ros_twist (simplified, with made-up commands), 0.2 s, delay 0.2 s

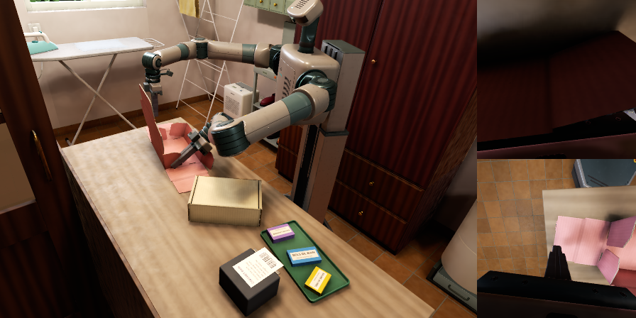R 696 -216 70, 3 2 -100, -25 97 2, 0. L 626 165 19, 77 21 -60, -26 97 0, 2. Base. Camera 636 1254 767, -21 -81 -55, -98 21 6

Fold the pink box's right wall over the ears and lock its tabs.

right_twist: {linear: {x: -0.001, y: -0.001, z: -0.010}, angular: {x: 0.00, y: 0.00, z: 0.00}}
right_gripper: {position: 0.000}
left_twist: {linear: {x: 0.000, y: 0.000, z: 0.000}, angular: {x: 0.00, y: 0.00, z: 0.00}}
left_gripper: {position: 0.000}
cmd_vel: {linear: {x: 0.000, y: 0.000}, angular: {z: 0.00}}
